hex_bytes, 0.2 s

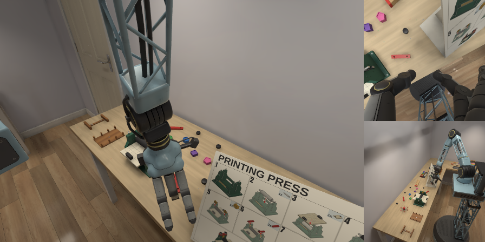R -46 475 356, 12 99 4, 23 2 -97, 41, tips 0 -33 176, 30 125 157, 0 31 178, -30 124 157. Base. Camera 640, -2 56 83, 100 3 0

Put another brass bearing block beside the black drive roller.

89BA498537BE7F5998BAF800800800800800800800800800800800800800800800
